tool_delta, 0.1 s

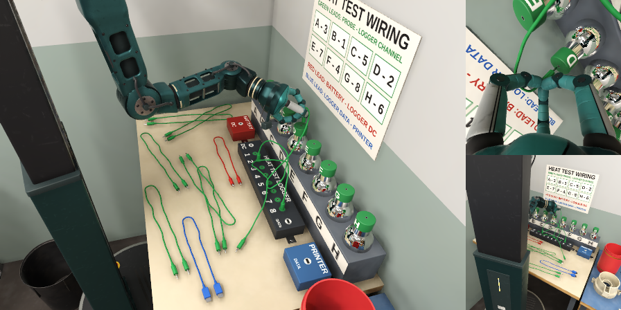R 212 562 833, 82 56 11, -36 36 86, 0, tips 0 -10 138, 4 2 135, -9 5 138. Base. Camera 797, 1 65 76, 100 -1 0

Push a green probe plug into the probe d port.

R506503504500501500509t500519484i481489481m523487477 B500500500
